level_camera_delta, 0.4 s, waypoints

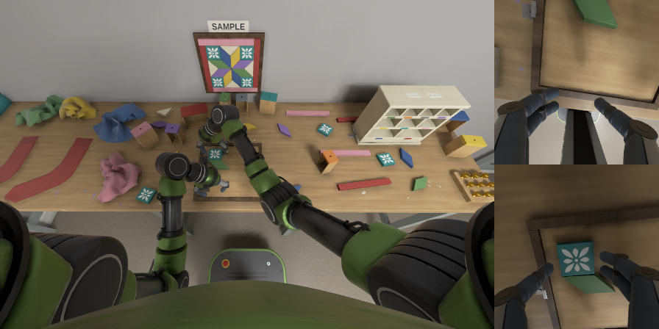R -146 701 472, 0 100 1, 100 0 0, 68, tips 0 -43 146, 12 42 146, -12 42 146. L -129 675 275, 3 100 5, 100 -3 8, 51, tips 0 35 146, 12 -33 147, -12 -33 147. Base. Head 0 60. Camera 747, 0 87 50, 100 0 0

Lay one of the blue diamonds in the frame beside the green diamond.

R549442514500479499501t500499500i500500500m500500500 L500500501500499500501t500500500i500499500m500500500 B500500500 E501500
